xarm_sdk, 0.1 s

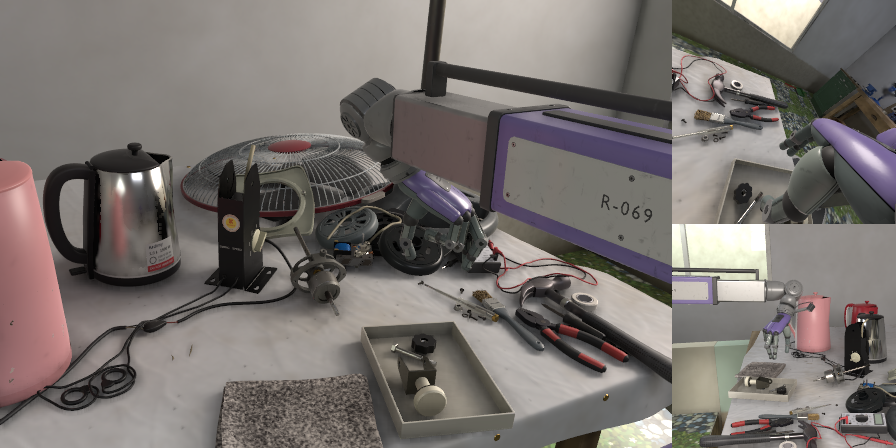R 614 -65 158, 0 0 -100, -64 -76 0, 65, tips 15 8 122, 24 88 123, 7 87 123, -9 31 78, -18 32 70. Camera -46 466 560, 81 -44 -40, -46 -89 5
arm.set_servo_cartesian([613.9, -65.0, 158.0, -179.9, 0.2, -40.1])
arm.set_gripper_position(590)
arm.move_thumb(14.7, 7.6, 122.2)
arm.move_index(23.8, 87.7, 123.1)
arm.move_middle(6.8, 86.8, 122.8)
arm.move_ring(-8.9, 31.4, 78.4)
arm.move_little(-18.1, 32.1, 69.9)

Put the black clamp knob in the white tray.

finish()
